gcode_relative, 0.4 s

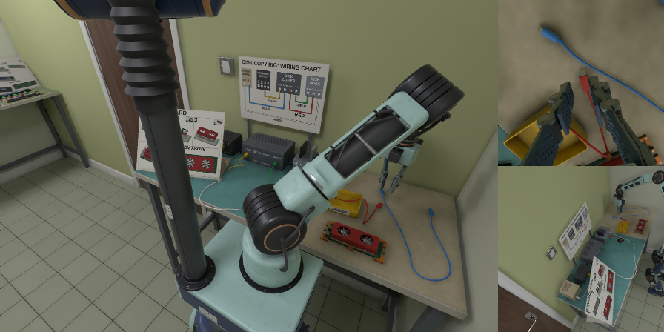R 579 -197 940, 0 0 -100, -29 -96 0, 24. Base. Camera -300 -156 1527, 70 45 -56, 53 -85 -2

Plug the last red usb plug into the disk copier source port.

G91 G1 X0.0 Y-0.4 Z-3.7
